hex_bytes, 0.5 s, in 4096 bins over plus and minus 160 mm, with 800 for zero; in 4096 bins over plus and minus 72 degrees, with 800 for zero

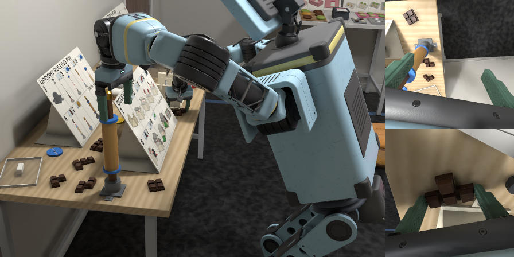R -46 869 1886, -7 95 29, -96 1 -28, 77. L -192 523 1139, 0 100 0, -40 0 -91, 110. Base. Camera 887, 1 45 89, 100 -3 0

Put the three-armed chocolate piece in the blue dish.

7B77F967B8008008005AC800800800800800800000800800800
